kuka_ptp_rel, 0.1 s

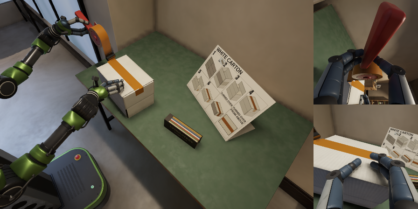R joints -17 -12 113 47 -44 34, 570 -30 209, 97 16 -19, 21 -93 29, 19, tips 0 -19 145, 12 18 147, -12 17 146. L joints 34 0 101 121 -64 65, 605 347 314, 95 -31 -10, 0 -31 95, 16, tips 0 20 146, 12 -12 144, -12 -15 146. Torso joints 659. Base. Camera 359 -618 855, 35 47 -81, 80 -60 0

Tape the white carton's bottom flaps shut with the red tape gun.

R: GRIP(21.3)
L: PTP_REL {A1 0.59, A2 0.41, A3 -2.14, A4 1.55, A5 -0.81, A6 -0.32}
L: GRIP(1.4)
